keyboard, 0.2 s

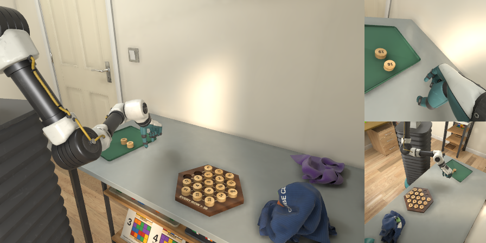R -152 514 956, 0 100 0, 36 0 93, 28, tips 15 17 125, 15 77 126, 6 43 74, -10 40 66, -21 39 60. Base. Camera 1359, 0 40 92, 100 1 0

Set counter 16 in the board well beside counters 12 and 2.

> a39 f5 w25 q4
